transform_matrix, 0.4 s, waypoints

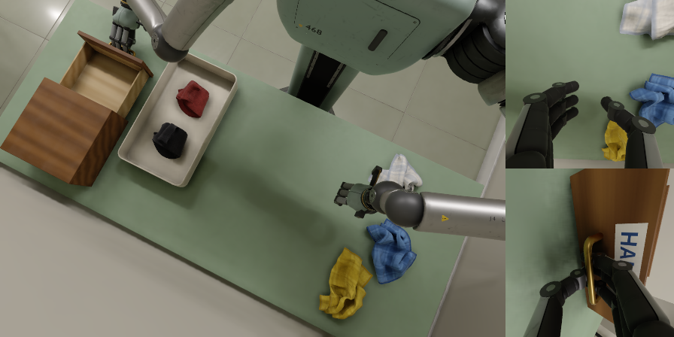R 218 -690 823, 82 1 -57, 57 0 82, 0, tips 0 -3 142, 23 -4 143, 0 8 148, -23 -3 144. L 351 256 911, 1 0 -100, 1 100 0, 34, tips 0 26 145, 23 -25 147, 0 -25 146, -23 -25 146. Base. Camera 508 -5 1783, -12 -6 -99, -46 89 0
right matrix: -0.010 0.574 0.818 0.218 1.000 0.002 0.010 -0.690 0.004 0.819 -0.574 0.823; gripper: 0.000; thumb: 0.000 -0.003 0.142; index: 0.023 -0.004 0.143; middle: 0.000 0.008 0.148; ring: -0.023 -0.003 0.144
left matrix: -1.000 0.006 0.006 0.351 0.006 1.000 -0.004 0.256 -0.006 -0.004 -1.000 0.911; gripper: 0.034; thumb: 0.000 0.026 0.145; index: 0.023 -0.025 0.147; middle: 0.000 -0.025 0.146; ring: -0.023 -0.025 0.146
base: 0.000 0.000 0.000

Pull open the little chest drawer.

right matrix: -0.007 0.575 0.818 0.209 1.000 0.003 0.007 -0.689 0.002 0.818 -0.575 0.824; thumb: 0.000 0.016 0.130; index: 0.023 -0.010 0.140; middle: 0.000 -0.011 0.139; ring: -0.023 -0.010 0.139
left matrix: -1.000 0.011 0.006 0.350 0.011 1.000 -0.002 0.257 -0.006 -0.002 -1.000 0.911; gripper: 0.033; thumb: 0.000 0.027 0.145; index: 0.023 -0.025 0.146
